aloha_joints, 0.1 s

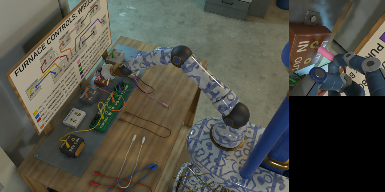R joints 18 58 17 75 60 -9 -74, 821 -103 915, 79 -10 -61, 61 -4 79, 12, tips 0 28 102, 6 -1 142, -7 -2 142. Torso joints 538. Base. Camera 127 798 2071, 26 -58 -77, -91 -42 1
[0.313, 1.008, 0.301, 1.305, 1.047, -0.162, -1.299, 0.08, 0.000, 0.028, 0.102, 0.006, -0.001, 0.142, -0.007, -0.002, 0.142, 0.538, 0.000, 0.000, 0.000]

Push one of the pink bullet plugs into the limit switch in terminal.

[0.327, 1.023, 0.326, 1.303, 1.016, -0.176, -1.288, 0.09, 0.000, 0.028, 0.102, -0.007, -0.003, 0.134, 0.007, -0.003, 0.134, 0.538, 0.000, 0.000, 0.000]
